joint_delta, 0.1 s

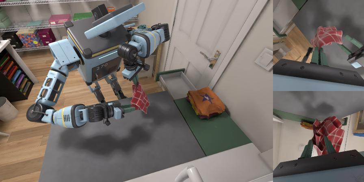R joints 76 52 -52 112 -70 42 113, 506 -101 945, 19 91 -36, -94 6 -35, 38. L joints 141 4 -92 88 109 -103 94, 448 -11 1055, 3 21 -98, 20 -96 -20, 4. Torso joints 384. Base. Camera 860 -364 1553, -52 45 -73, 65 76 0

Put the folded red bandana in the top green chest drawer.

R508477485490477492515500 L500500500500500500501496 B500500500
